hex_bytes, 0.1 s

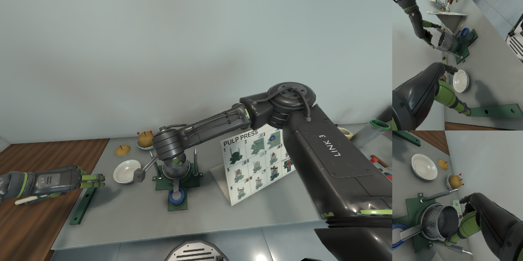R -101 427 317, 25 94 24, -71 1 70, 72, tips 15 -12 123, 15 106 123, 6 44 76, -11 40 68, -22 39 64. L -398 462 201, -11 94 32, -94 0 -34, 96, tips 15 12 123, 23 -105 124, 6 -106 125, -10 -40 66, -22 -39 59. Base. Camera 624, 0 68 73, 100 0 0

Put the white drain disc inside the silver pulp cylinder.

7E57F77E980780080D4A67FF8508158017B780C8008008008008008008008008007D67F880A8008008000008007B380C7F785480C7FE851808800800800800800800800800800
